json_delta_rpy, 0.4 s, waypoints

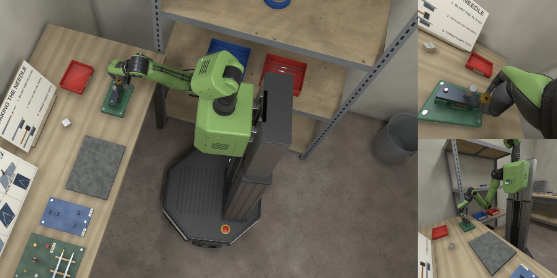R 459 -256 90, 0 -1 -100, 90 -43 0, 13, tips 16 27 124, 15 64 125, 6 44 68, -10 40 59. Base. Camera 130 606 1774, -3 -36 -93, -99 -9 7

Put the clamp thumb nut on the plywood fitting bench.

{"arm": {"position": {"x": 0.0, "y": 0.5, "z": 5.5}, "rotation": {"roll": 0.8, "pitch": -0.5, "yaw": 0.2}, "grip": 0.00, "thumb": {"thumb_x": 0.9, "thumb_y": 17.9, "thumb_z": -5.0}, "index": {"index_x": 3.0, "index_y": -18.7, "index_z": -6.1}, "middle": {"middle_x": 0.0, "middle_y": 0.0, "middle_z": -3.7}, "ring": {"ring_x": 0.0, "ring_y": 1.0, "ring_z": -2.0}}, "base": {"forward": 0.1, "left": 0.0, "turn_left": 0.0}}
